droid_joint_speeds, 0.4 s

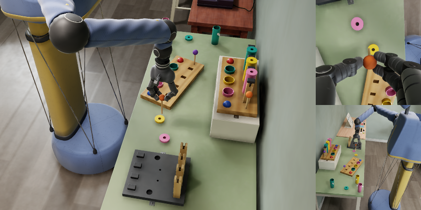R joints 96 56 -118 118 -68 -8 -22, 620 -345 195, 1 1 -100, -99 14 -1, 19, tips 0 -21 176, 15 20 177, -15 20 178. Torso joints 873. Base. Camera 946 -1529 1353, -20 68 -70, 96 29 1

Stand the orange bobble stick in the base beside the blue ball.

[-0.13, -0.34, 0.08, 0.12, 0.00, -0.11, 0.61, 0.97, 0.000, 0.000, 0.000, 0.000, 0.000, 0.000, 0.000, 0.000, 0.000, 0.013, 0.000, 0.000, 0.000]
